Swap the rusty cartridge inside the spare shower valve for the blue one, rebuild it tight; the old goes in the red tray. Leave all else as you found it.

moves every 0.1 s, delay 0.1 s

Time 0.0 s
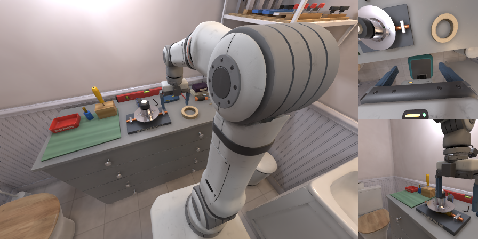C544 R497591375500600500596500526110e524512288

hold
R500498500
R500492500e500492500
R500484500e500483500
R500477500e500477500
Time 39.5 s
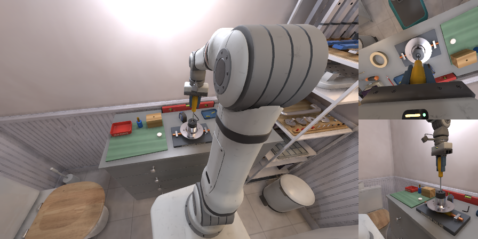C544 R522599383500600500401500513027e526513293

R500500500
R500498500500503500500
R500497500500524500500
R500498500500546500500
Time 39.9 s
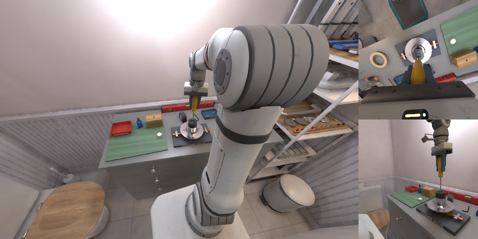C544 R522599382500600500401500515027e526513293

R500499500500557500500
R500500500500560500500
R500500500500560500500
R500500500500560500500
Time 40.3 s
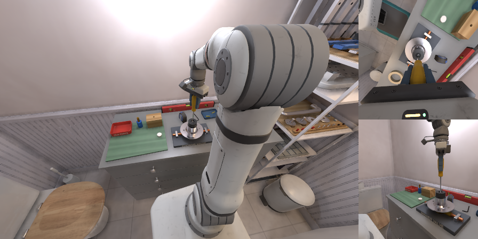C544 R522598382500600500437500578027e526513293

R500499500500560500500
R500499500500561500500
R500500500500561500500
R500500500500560500500
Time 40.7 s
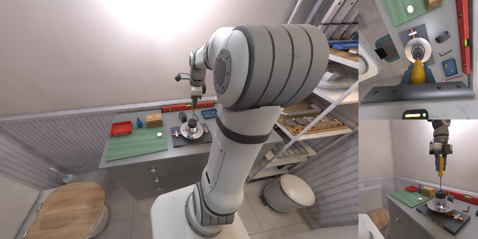C544 R522598383500600500519500598027e526513293

R500500500500560500500
R500499500500561500500
R500500500500561500500
R500500501500560500500
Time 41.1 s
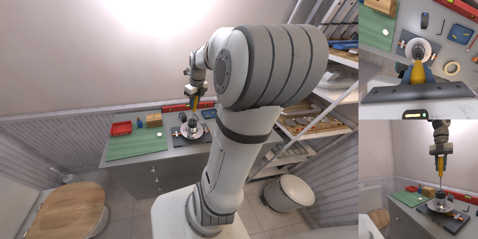C544 R522598383500600500587500549027e526513293

R500500500500560500500
R500499500500560500500
R500499500500560500500
R500500500500561500500
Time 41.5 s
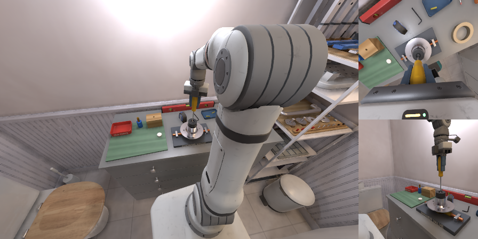C544 R522598383500600500594500465027e526513293

R500500500500561500500
R501500499500560500500
R501499499500560500500
R500500500500557500500
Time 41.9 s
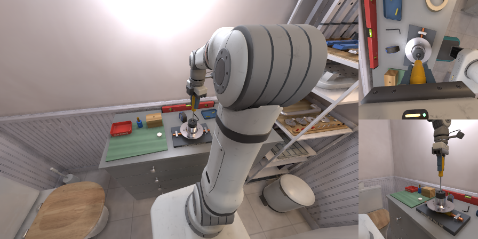C544 R522598383500600500534500406027e526513293

R500502500500536499500
R500504500500510499500
R500503500501478500500
R500502500500454500500
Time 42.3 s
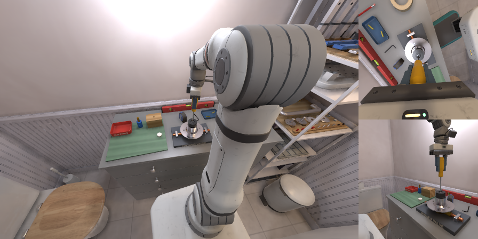C544 R523599383500600500482500402027e526513294

R500502501500442500500
R500502501500439500500
R500502500500438500500
R500502500500438500500
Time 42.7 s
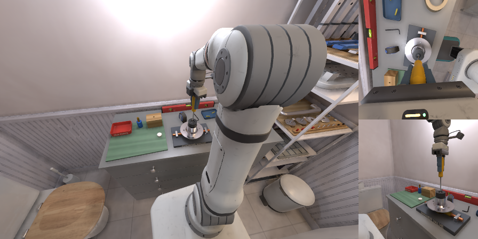C544 R522599383500600500553500415027e526513294

R500502501500439500500
R500502501500439500500
R499502501500438500500
R499502500500438500500
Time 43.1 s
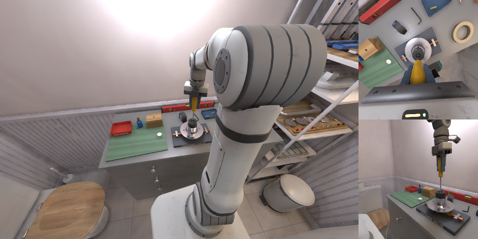C544 R522599383500600500599500485027e526513294

R499502500500439500500
R500502500500439500500
R500502500500438500500
R500502500500438500500
